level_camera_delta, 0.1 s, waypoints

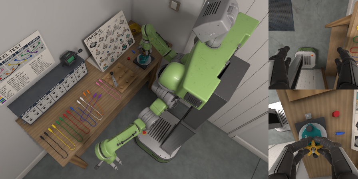R 136 1213 968, 0 100 0, -66 0 75, 1, tips 19 -9 145, 18 8 145, -18 18 146, -18 -17 146. L -94 1157 166, 0 100 1, -79 -1 62, 126, tips 18 74 147, 18 -74 147, -18 -74 147, -18 74 147. Base. Camera 1309, 4 88 47, 100 -4 0

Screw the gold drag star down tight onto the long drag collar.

R499486500499505500503t500498500i500503500m500501500r500499500 L500500500499501499500 B501500500
